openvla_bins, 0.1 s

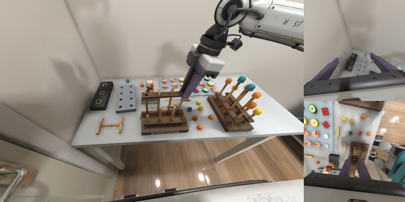R 134 -32 415, -17 68 71, 8 73 -68, 25. L -216 -341 281, -30 20 93, 85 -38 36, 128. Camera 459, 0 -68 -74

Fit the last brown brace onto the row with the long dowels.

128 131 130 128 128 128 1 128 128 128 128 128 128 255
